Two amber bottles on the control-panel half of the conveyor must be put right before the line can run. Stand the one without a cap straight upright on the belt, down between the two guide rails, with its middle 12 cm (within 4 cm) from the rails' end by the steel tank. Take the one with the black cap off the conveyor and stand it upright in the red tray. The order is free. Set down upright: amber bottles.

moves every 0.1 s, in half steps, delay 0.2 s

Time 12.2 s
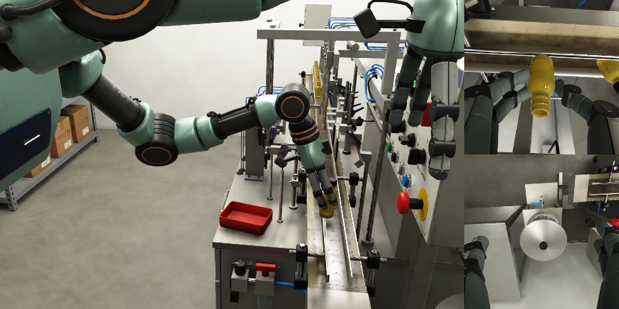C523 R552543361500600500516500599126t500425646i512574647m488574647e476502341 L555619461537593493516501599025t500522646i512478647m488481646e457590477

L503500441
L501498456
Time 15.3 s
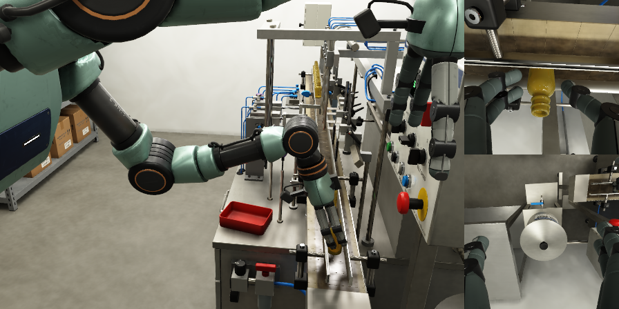C523 R552543360500600500516500599126t500425646i512574647m488574647e476502341 L556632446537593493516500599047t500533646i512468647m488469647e458598459

L497438500
L499432501500498500500
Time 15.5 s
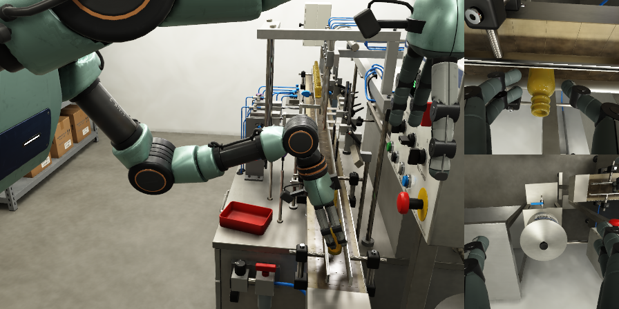C523 R552543360500600500516500599126t500425646i512574647m488574647e476502341 L556631446537593493516500599048t500533646i512468647m488468647e458598459

L500442521500492497500
L503466557502484493500
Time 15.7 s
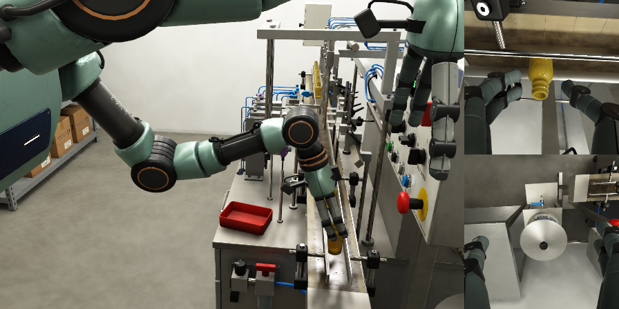C523 R552543360500600500516500599126t500425646i512574647m488574647e476502341 L556627446537593494516500599048t500533646i512468647m488468647e460596460

L505486587502478490500
L506494602501474489500
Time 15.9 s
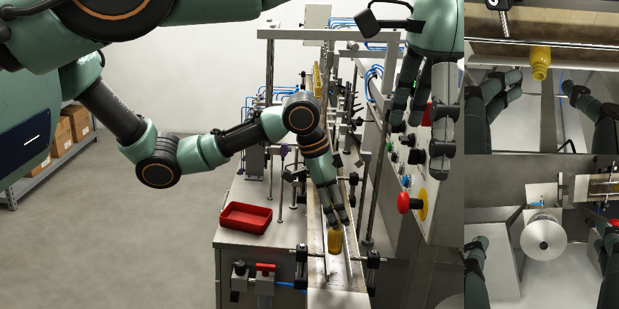C523 R552543360500600500516500599126t500425646i512574647m488574647e476502341 L557619448538592495514500599048t500533646i512468647m488468647e461595462

L506496605499474487500
L507496604501474486500
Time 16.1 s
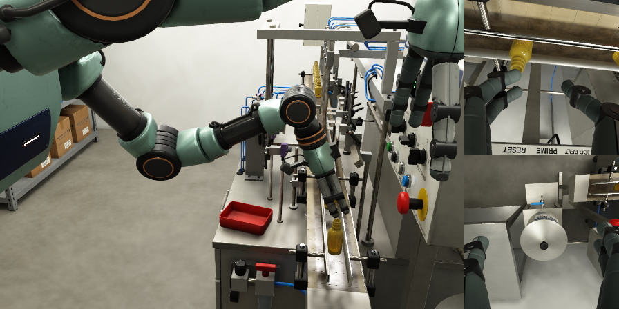C523 R552543360500600500516500599126t500425646i512574647m488574647e476502341 L557617454540591497508499600048t500533646i512468647m488468647e460593469

L507496598502474487500
L507494588502476487500
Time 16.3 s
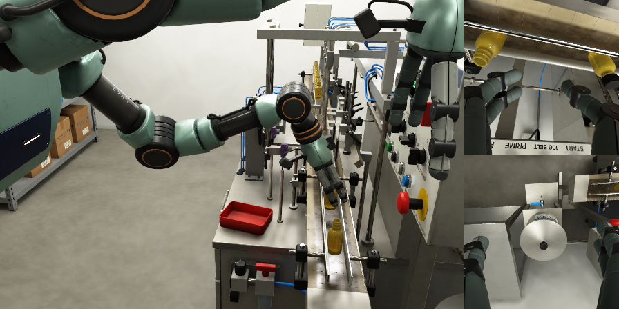C523 R552543361500600500516500599126t500425646i512574647m488574647e476502341 L559617468545589502496500600048t500533646i512468647m488468647e457590478

L505496574502478490500
L503496557502484493500
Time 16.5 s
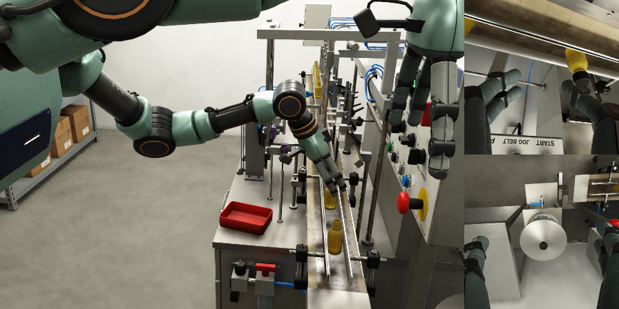C523 R552543361500600500516500599126t500425646i512574647m488574647e476502341 L560617479549587507487500599048t500533646i512468647m488468647e455586484

L501496537500490494500
hold
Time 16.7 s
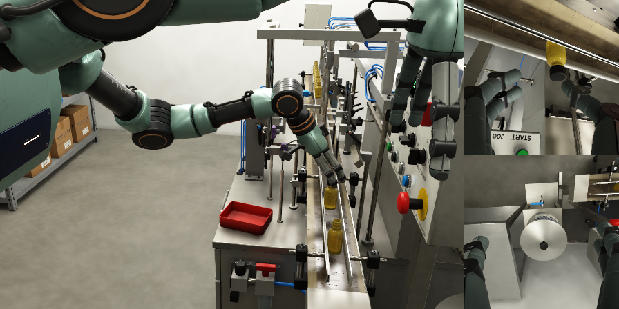C523 R552543360500600500516500599126t500425646i512574647m488574647e476502341 L561616486551585510480500598048t500533646i512468647m488468647e453584488

L497498503
hold
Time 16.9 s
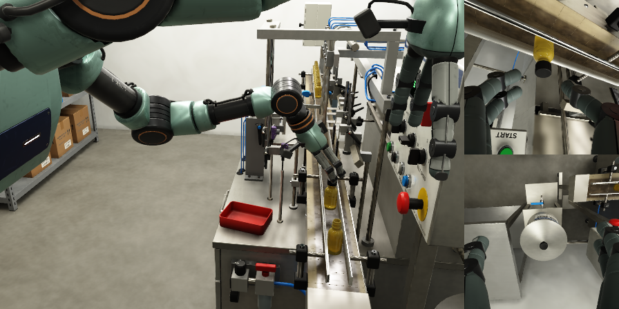C523 R552543360500600500516500599126t500425646i512574647m488574647e476502341 L562616492552584513475500597048t500533646i512468647m488468647e453582490

hold
L502520496
L507544496
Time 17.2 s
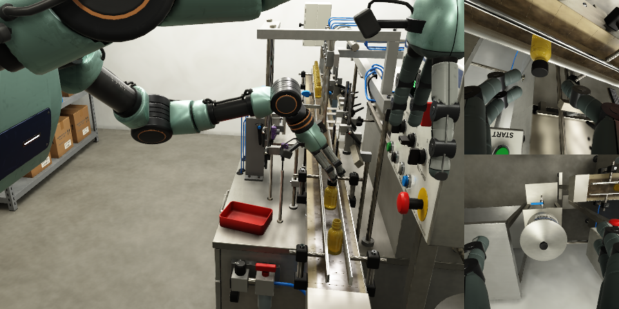C523 R552543360500600500516500599126t500425646i512574647m488574647e476502341 L562616493553584514474500597048t500533646i512468647m488468647e453582491

L507554496
L503548497
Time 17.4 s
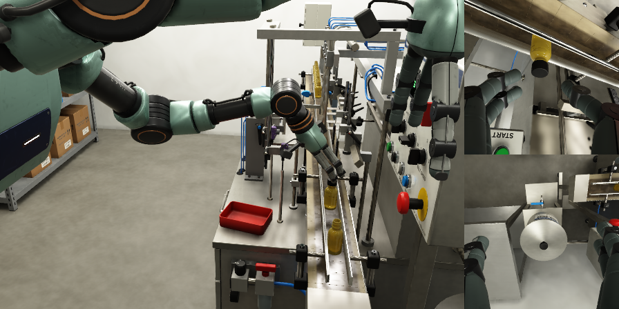C523 R552543360500600500516500599126t500425646i512574647m488574647e476502341 L562618493553584514474500597048t500533646i512468647m488468647e453583490

L497540497
L496532498
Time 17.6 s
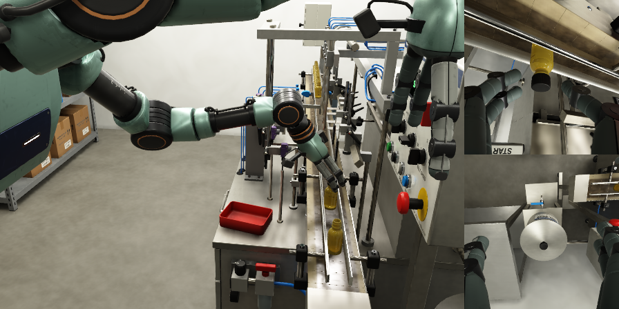C523 R552543360500600500516500599126t500425646i512574647m488574647e476502341 L563624493553584514474500597048t500533646i512468647m488468647e453585487

L497518497
hold
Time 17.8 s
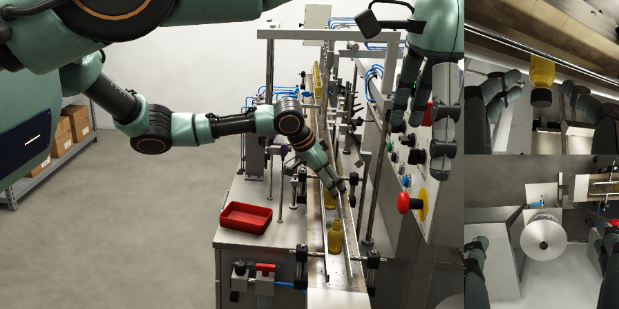C523 R552543360500600500516500599126t500425646i512574647m488574647e476502341 L564629492553584514474500597048t500533646i512468647m488468647e453587485

hold
hold
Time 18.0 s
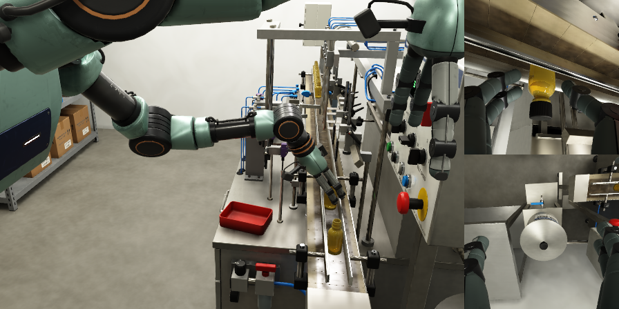C523 R552543360500600500516500599126t500425646i512574647m488574647e476502341 L563632492553584514474500597048t500533646i512468647m488468647e453588484

Lt500495500i500506500m500505500
hold
Lt500495500i500506500m500505500
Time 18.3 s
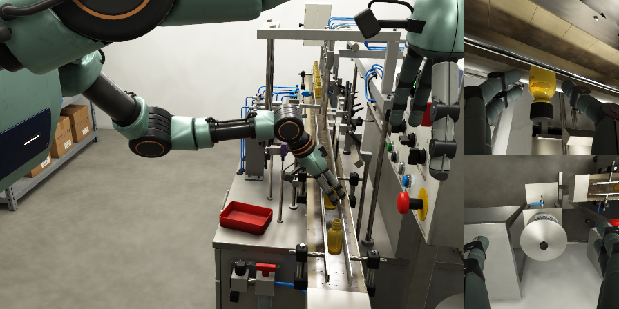C523 R552543360500600500516500599126t500425646i512574647m488574647e476502341 L564632492553584514474500597048t500533646i512468647m488468647e453588484

Lt500495500i500506500m500505500
Lt500495500i500506500m500505500
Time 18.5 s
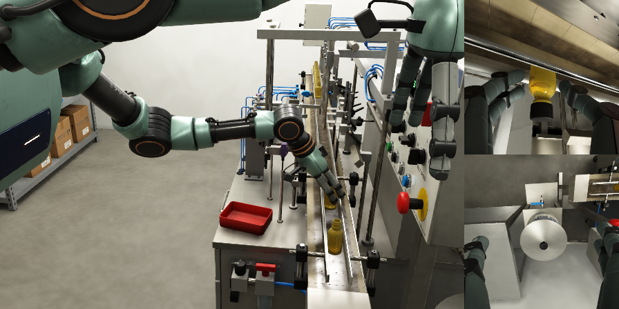C523 R552543360500600500516500599126t500425646i512574647m488574647e476502341 L564632492553584514474500597040t500529646i512472647m488472647e453588484

Lt500495500i500506500m500505500
Lt500495500i500506500m500505500
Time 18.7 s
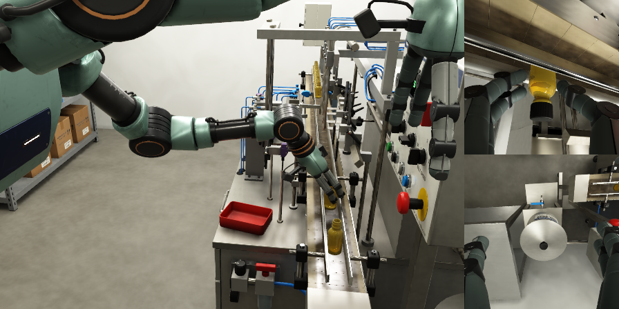C523 R552543360500600500516500599126t500425646i512574647m488574647e476502341 L564632492553584514474500597034t500526646i512475647m488475647e453588484

Lt500499500i500501499m500505500
Lm500505500
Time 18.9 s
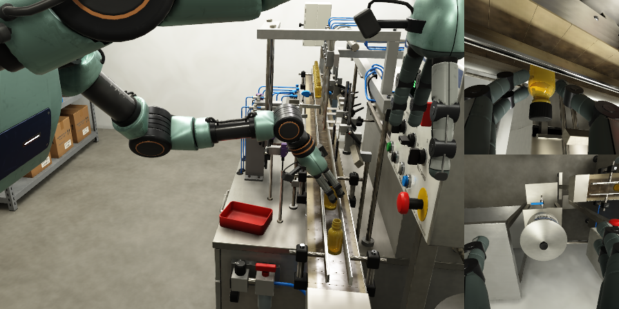C523 R552543360500600500516500599126t500425646i512574647m488574647e476502341 L564632492553584514474500597029t500524646i512478647m488478647e453588484

Lt500496499i500504499m500501500
Lt500490497i500508498m500504498
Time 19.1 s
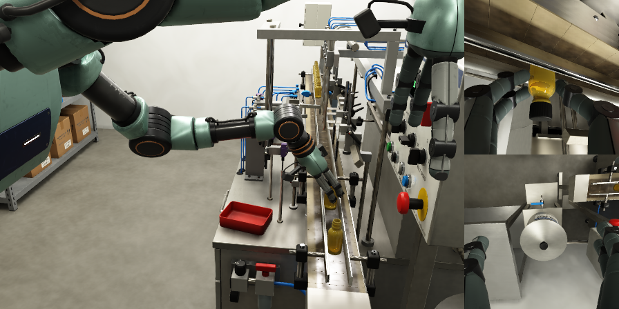C523 R552543360500600500516500599126t500425646i512574647m488574647e476502341 L564632492553584514474500597029t500524646i512478647m488480647e453588484

Lt500488496i500510497m500506497
Li500509498
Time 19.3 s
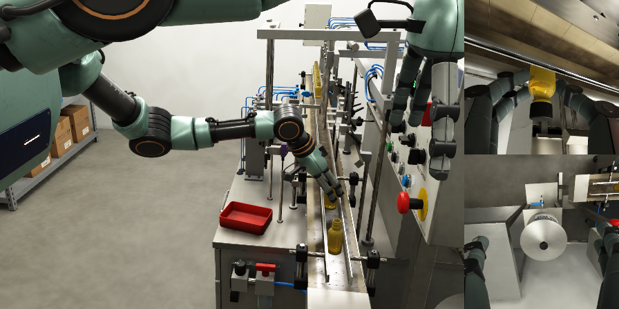C523 R552543360500600500516500599126t500425646i512574647m488574647e476502341 L564632492553584514474500597028t500524646i512478647m488480647e453588484

hold
L496482498m500507498
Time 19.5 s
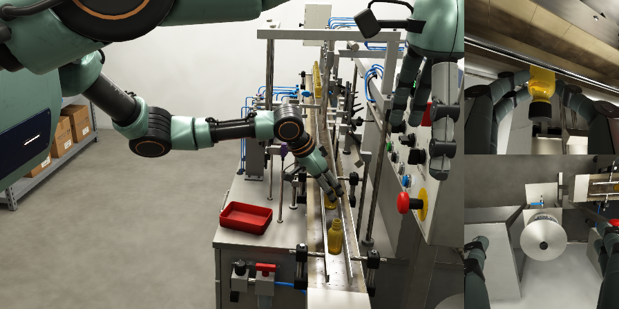C523 R552543360500600500516500599126t500425646i512574647m488574647e476502341 L564632492553584514474500597026t500523645i512479647m488480646e453588484

L496458498i500510497
L497436500
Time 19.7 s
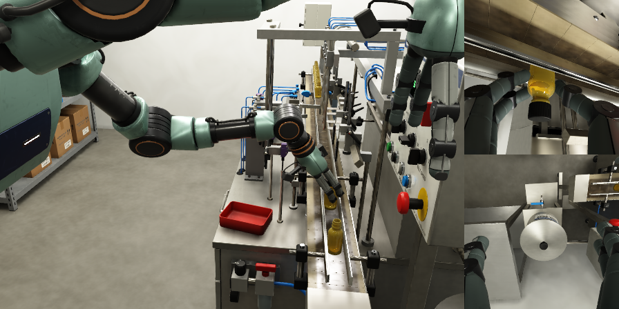C523 R552543360500600500516500599126t500425646i512574647m488574647e476502341 L564631492553584514474500597026t500523645i512479647m488480646e453588484

L494428500500498500500
L476440506500494500500t500489497i500511497m500508498
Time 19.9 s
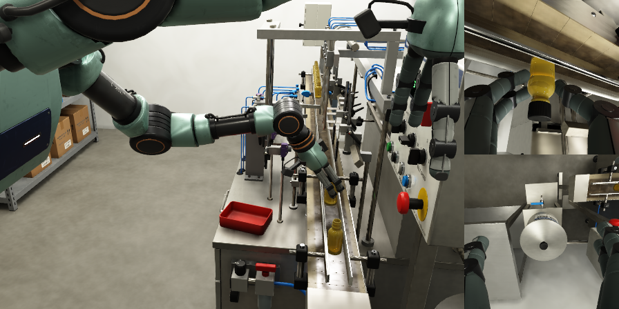C523 R552543360500600500516500599126t500425646i512574647m488574647e476502341 L563627492553584514474500597026t500523645i512479647m488480646e453587485

L447460516500486500500t500487496m500509498
L418482525500476500500i500512496m500509497
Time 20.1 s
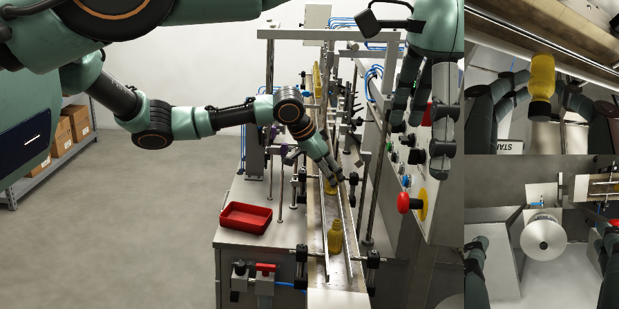C523 R552543360500600500516500599126t500425646i512574647m488574647e476502341 L563619493553584514473500596026t500523645i512479647m488480646e453584488

L401492530500472500500t500486495
L398496530500472500500
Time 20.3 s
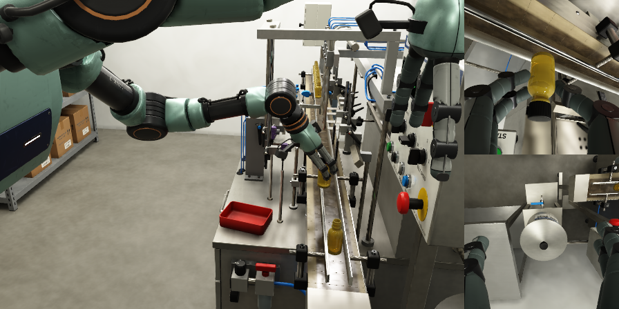C523 R552543360500600500516500599126t500425646i512574647m488574647e476502341 L557617495552584518467500595026t500522645i512479647m488481646e449581493

L411502526500474500500m500509497
L421508523500472500500
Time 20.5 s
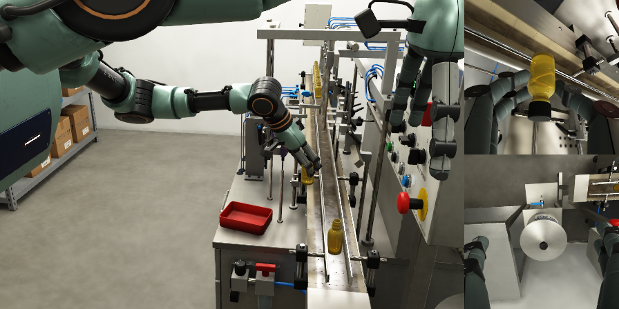C523 R552543361500600500516500599126t500425646i512574647m488574647e476502341 L549616498550584522460500592025t500522645i512479647m488481646e441574502

L428520522499468501500
L432530520499466501500
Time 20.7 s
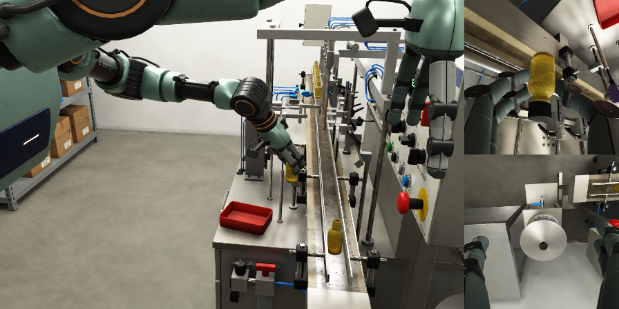C523 R551543361500600500516500599126t500425646i512574647m488574647e476502341 L537617502547584528449500586025t500522645i512479647m488481646e436563510

L434536522500464500500
L431538525500462500500
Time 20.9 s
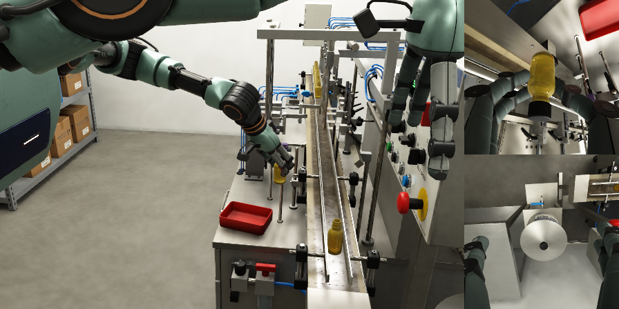C523 R551543360500600500516500599126t500425646i512574647m488574647e476502341 L530620504544584533440500580025t500522645i512479647m488481646e434550515

L429538526500462500500
L431536525500462500500
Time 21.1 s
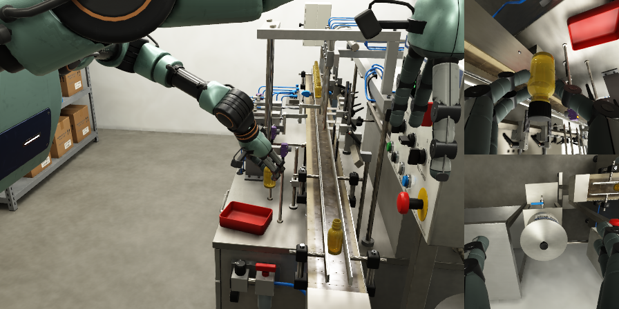C523 R552543360500600500516500599126t500425646i512574647m488574647e476503341 L524624507539584539430500571025t500522645i512479647m488481646e434545516

L432534523500462500500
L435538526499462501500
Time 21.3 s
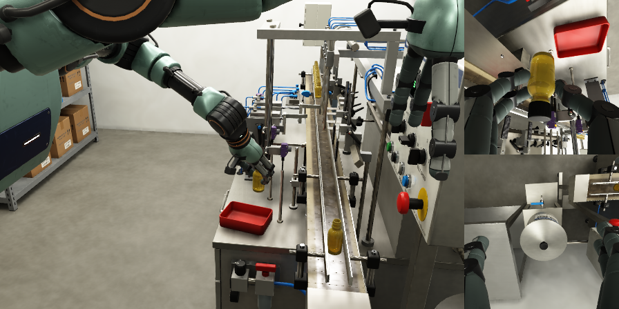C523 R552543360500600500516500599126t500425646i512574647m488574647e476503341 L517629510533584544421500561025t500522645i512479647m488481646e434543517

L451544536500466500500
L471554545500470500500
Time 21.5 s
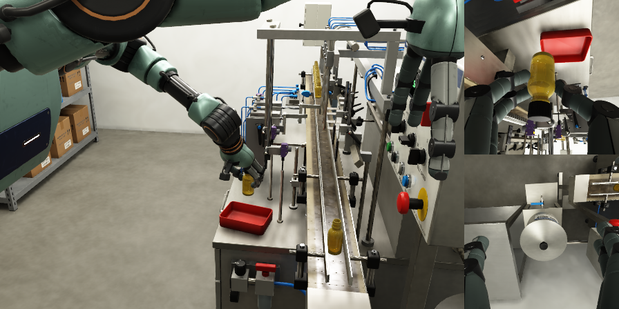C523 R551543361500600500516500599126t500425646i512574647m488574647e476502341 L510633512527584547413500549025t500522645i512479647m488481646e433545517

L496566555500474500500
L511574563500476500500
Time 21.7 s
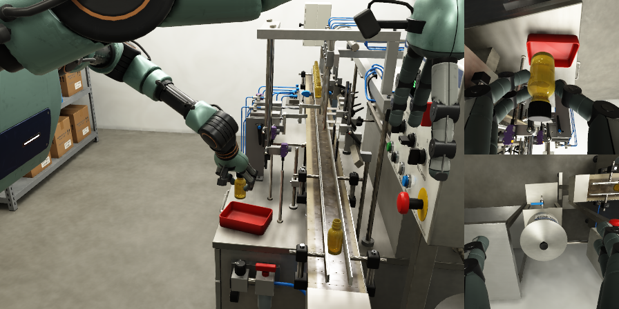C523 R552543360500600500516500599126t500425646i512574647m488574647e476502341 L506637516522584550409500541025t500522645i512479647m488481646e429550516

L518572559500478500500
L520562555503482500500
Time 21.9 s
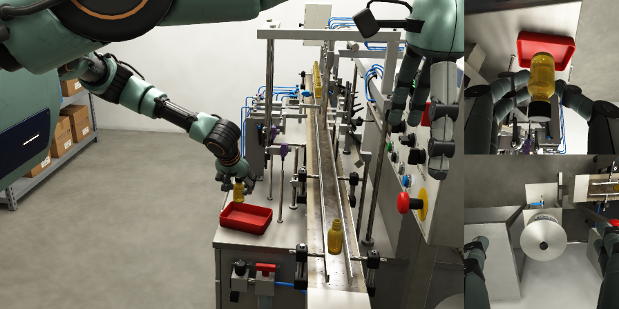C523 R551543360500600500516500599126t500425646i512574647m488574647e476502341 L505644522517584551405500532025t500522645i512479647m488481646e424564511

L515550543503486500500
L510534532501492499500
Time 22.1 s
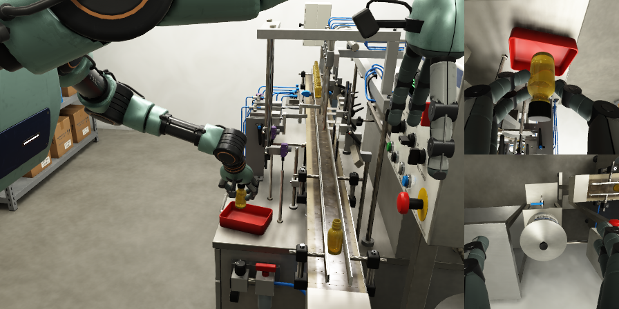C523 R551543361500600500516500599126t500425646i512574647m488574647e476502341 L508654530511584552402500522025t500522645i512479647m488481646e425576504

L505514517501496499500
hold
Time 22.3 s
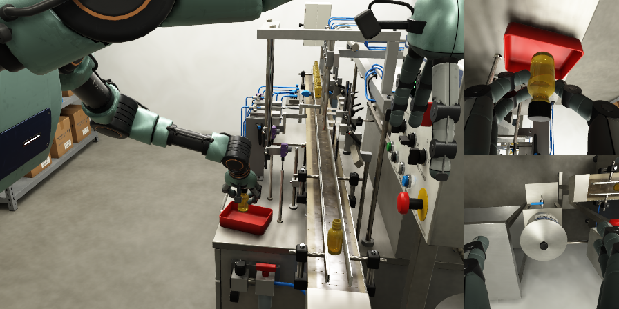C523 R552543360500600500516500599126t500425646i512574647m488574647e476502341 L509659534508584553401499517025t500522645i512479647m488481646e428582499

L497496500
hold
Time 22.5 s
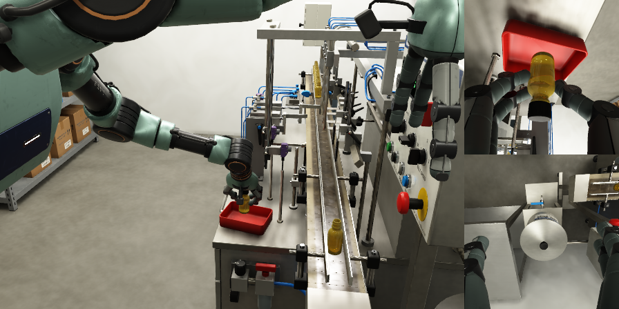C523 R552543360500600500516500599126t500425646i512574647m488574647e476502341 L510661535508584554401499516025t500522645i512479647m488481646e430584497

L499498501
L502508517501500499500
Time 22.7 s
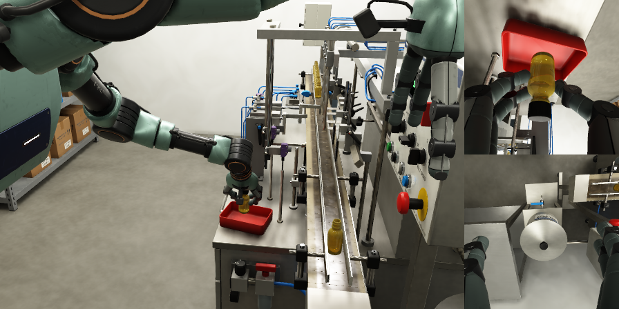C523 R551543360500600500516500599126t500425646i512574647m488574647e476502341 L510661536508584554401499516025t500522645i512479647m488481646e430584497

L505520536504500496500
L506526543506500497500
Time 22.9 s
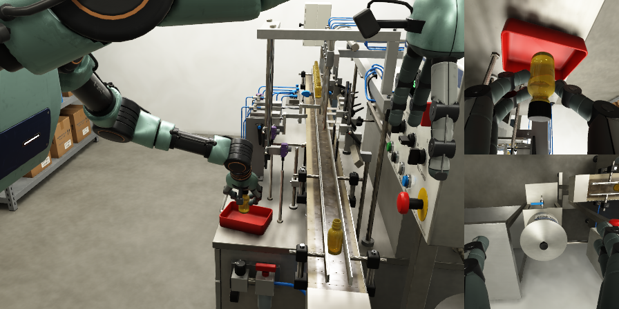C523 R552543360500600500516500599126t500425646i512574647m488574647e476502341 L510661536508584554401499516025t500522645i512479647m488481646e430584497

L505526539506500497500
L503530524504500499500
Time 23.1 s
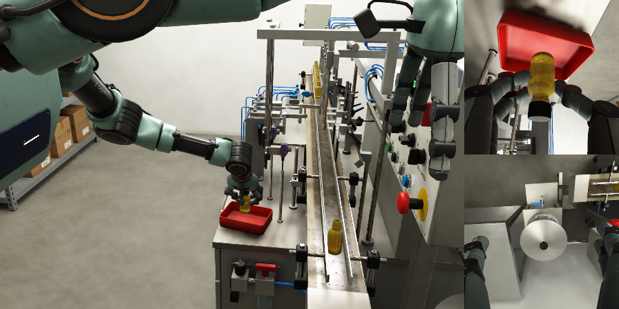C523 R552543360500600500516500599126t500425646i512574647m488574647e476502341 L511664541509583555401500516025t500522645i512479647m488481646e432585496

L500532508
L499532501
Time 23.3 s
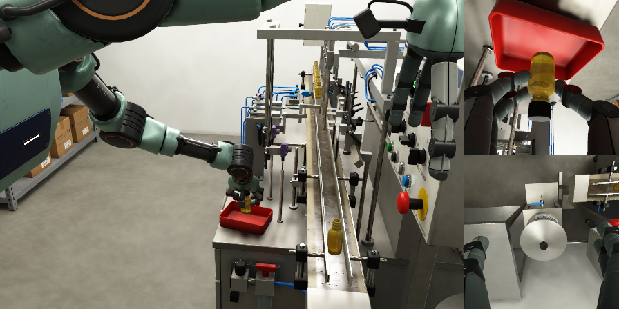C523 R552543361500600500516500599126t500425646i512574647m488574647e476502341 L512667545510582557401501516025t500522645i512479647m488481646e435586494

L497534500
L497532497
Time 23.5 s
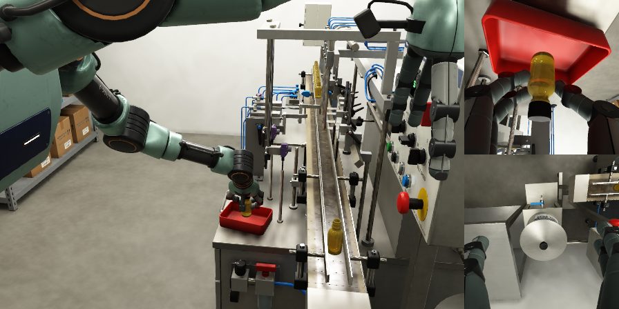C523 R552543361500600500516500599126t500425646i512574647m488574647e476502341 L512671545509582557401500516025t500522645i512479647m488481646e437588491

L497526497
L497514497
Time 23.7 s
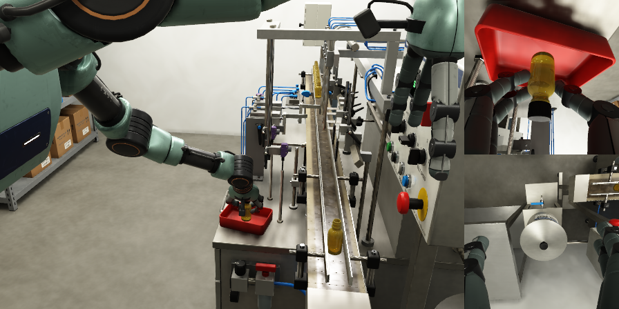C523 R552543360500600500516500599126t500425646i512574647m488574647e476502341 L512675546509582557401500516025t500522645i512479647m488481646e439590489

hold
hold
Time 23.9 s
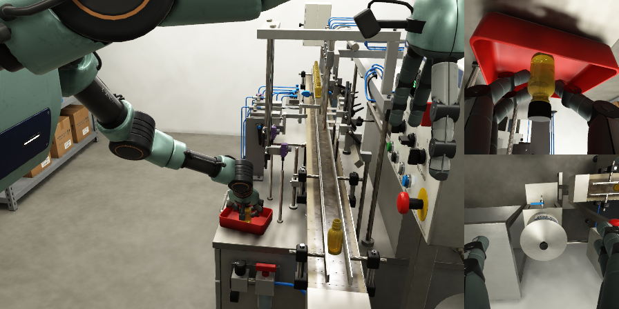C523 R552543360500600500516500599126t500425646i512574647m488574647e476502341 L512678546509581557401500516025t500522645i512479647m488481646e441591487

hold
Lt500490497i500509498m500507498
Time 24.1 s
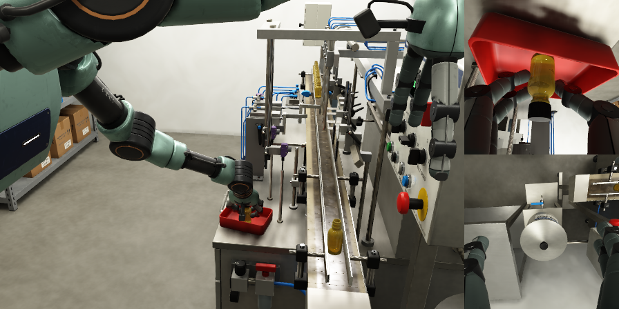C523 R551543360500600500516500599126t500425646i512574647m488574647e476502341 L512678545510581557401501516025t500522645i512479647m488481646e442591486

Lt500497499i500503499m500503499
Lt500501500i500499500m500499500
